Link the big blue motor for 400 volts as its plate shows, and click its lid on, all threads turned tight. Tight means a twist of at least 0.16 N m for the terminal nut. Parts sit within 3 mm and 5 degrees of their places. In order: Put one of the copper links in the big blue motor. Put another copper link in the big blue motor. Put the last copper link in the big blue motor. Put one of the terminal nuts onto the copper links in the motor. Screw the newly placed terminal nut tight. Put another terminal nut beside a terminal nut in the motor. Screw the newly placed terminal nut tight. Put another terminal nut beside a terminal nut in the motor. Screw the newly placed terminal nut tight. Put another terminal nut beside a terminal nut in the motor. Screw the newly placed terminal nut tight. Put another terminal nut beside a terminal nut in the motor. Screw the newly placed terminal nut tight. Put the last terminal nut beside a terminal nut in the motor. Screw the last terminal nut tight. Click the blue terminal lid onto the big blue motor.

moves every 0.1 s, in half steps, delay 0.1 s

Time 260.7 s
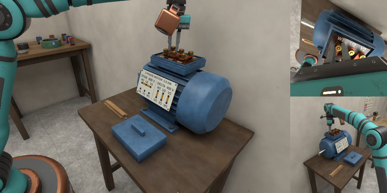C531 R530549424500600500595500470019

R500498500500562500500
R500496500500478498510
R500496500500408498509
R498496500500372500500
R496496499500362500500
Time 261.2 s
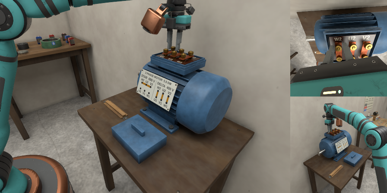C531 R530549425500600500582500442028

R498498502500360500500
R498498502500360500500
R498498500500360500500
R498498500500360500500
R498498500500360498500
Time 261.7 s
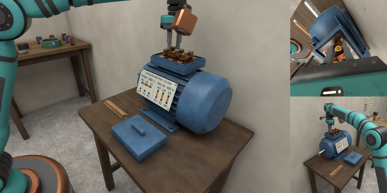C531 R530549425500600500594500534028

R498498500500360498500
R496496499500360498500
R496496499500360498500
R498496500500364500500
R498498500500398500500
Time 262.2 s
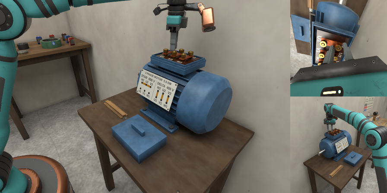C531 R530549425500600500526500597028

hold
R498498500
hold
hold
hold
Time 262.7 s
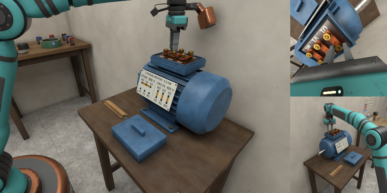C531 R530549425500600500481500598028

R498498500500542500472
R498498500500586500500
R498498500500622500500
R498498500500636500500
R498498502500640500500
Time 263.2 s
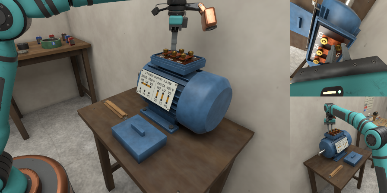C531 R530549425500600500525500597019

R498498502500640500500
R498498502500640500500
R498498502500640500500
R498498502500640500500
R500498502500640500500
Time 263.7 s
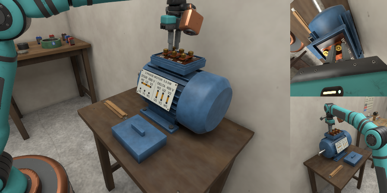C531 R530549424500600500594500535019

R500498502500640500500
R500498502500640500500
R500498502500640500500
R500498502500626498500
R500498502500554498500
